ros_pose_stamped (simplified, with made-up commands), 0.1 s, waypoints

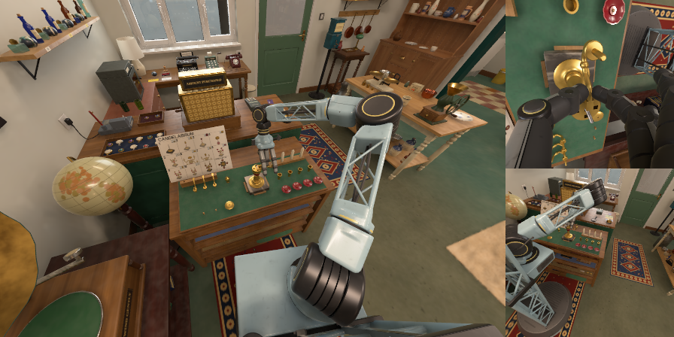R 660 37 202, -32 0 -95, -93 -16 32, 2, tips 0 -13 175, 30 95 176, 0 12 177, -30 97 176. Base. Head -8 49. Camera 18 192 909, 65 -9 -75, -14 -99 0
pose: {position: {x: 0.6600, y: 0.0369, z: 0.2018}, orientation: {x: 0.753, y: -0.638, z: -0.123, w: 0.107}}
gripper: {position: 0.0019}
thumb: {thumb_x: 0.0000, thumb_y: -0.0133, thumb_z: 0.1752}
index: {index_x: 0.0303, index_y: 0.0955, index_z: 0.1764}
middle: {middle_x: 0.0000, middle_y: 0.0119, middle_z: 0.1772}
ring: {ring_x: -0.0303, ring_y: 0.0967, ring_z: 0.1760}
base: {forward: 0.0000, left: 0.0000, turn_left: 0.000}
head: {pan: -0.140, tilt: 0.854}

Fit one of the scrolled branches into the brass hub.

pose: {position: {x: 0.6601, y: 0.0370, z: 0.1968}, orientation: {x: 0.754, y: -0.637, z: -0.126, w: 0.100}}
gripper: {position: 0.0000}
thumb: {thumb_x: 0.0000, thumb_y: 0.0078, thumb_z: 0.1642}
index: {index_x: 0.0303, index_y: 0.0953, index_z: 0.1764}
middle: {middle_x: 0.0000, middle_y: -0.0210, middle_z: 0.1582}
ring: {ring_x: -0.0303, ring_y: 0.0971, ring_z: 0.1758}
base: {forward: 0.0001, left: 0.0000, turn_left: 0.000}
head: {pan: -0.142, tilt: 0.854}
